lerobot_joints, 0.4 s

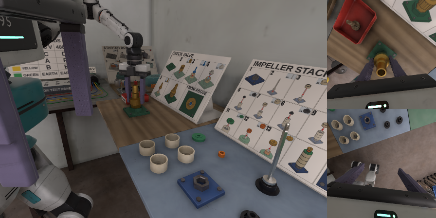R joints 106 56 -80 120 -69 105 -112, 358 -227 227, 0 0 -100, 0 -100 0, 128. L joints -37 119 21 119 102 -63 112, 375 350 60, 0 0 -100, 95 -32 0, 55. Torso joints 316. Base. Camera 471 -412 330, 4 92 -38, 100 -4 2
{"right_j1.pos": 106.4, "right_j2.pos": 55.8, "right_j3.pos": -79.7, "right_j4.pos": 119.9, "right_j5.pos": -69.4, "right_j6.pos": 105.4, "right_j7.pos": -112.1, "right_grip.pos": 100, "left_j1.pos": -37.5, "left_j2.pos": 118.9, "left_j3.pos": 21.4, "left_j4.pos": 119.0, "left_j5.pos": 101.8, "left_j6.pos": -63.0, "left_j7.pos": 112.2, "left_grip.pos": 43, "t1.pos": 316.2, "forward.pos": 0.0, "left.pos": 0.0, "turn_left.pos": 0.0}

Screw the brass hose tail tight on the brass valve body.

{"right_j1.pos": 106.4, "right_j2.pos": 55.8, "right_j3.pos": -79.7, "right_j4.pos": 119.9, "right_j5.pos": -69.4, "right_j6.pos": 105.4, "right_j7.pos": -112.1, "right_grip.pos": 100, "left_j1.pos": -38.8, "left_j2.pos": 117.0, "left_j3.pos": 23.8, "left_j4.pos": 119.3, "left_j5.pos": 100.1, "left_j6.pos": -64.8, "left_j7.pos": 64.4, "left_grip.pos": 32, "t1.pos": 316.2, "forward.pos": 0.0, "left.pos": 0.0, "turn_left.pos": 0.0}
